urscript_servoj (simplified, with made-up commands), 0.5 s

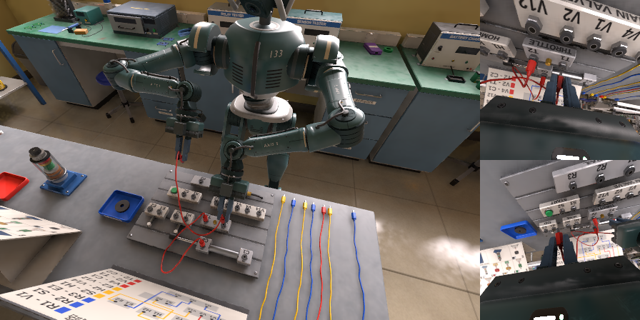R joints 77 54 -83 137 46 -89 82, 427 -171 168, 60 0 -80, 0 100 0, 13. L joints 88 14 -110 95 42 -70 98, 551 12 81, 66 0 -75, 0 100 0, 13. Torso joints 385. Base. Camera 860 143 710, -65 -17 -74, -27 96 1
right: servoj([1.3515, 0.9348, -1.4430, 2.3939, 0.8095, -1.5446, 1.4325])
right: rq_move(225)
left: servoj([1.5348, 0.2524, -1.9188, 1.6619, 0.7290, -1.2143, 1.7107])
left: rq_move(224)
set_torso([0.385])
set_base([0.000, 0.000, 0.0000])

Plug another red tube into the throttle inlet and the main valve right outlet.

right: servoj([1.3490, 0.9350, -1.4448, 2.3916, 0.8061, -1.5414, 1.4318])
right: rq_move(254)
left: servoj([1.5192, 0.2404, -1.9492, 1.6417, 0.7016, -1.1915, 1.7372])
left: rq_move(255)
set_torso([0.386])
set_base([0.000, 0.000, 0.0002])
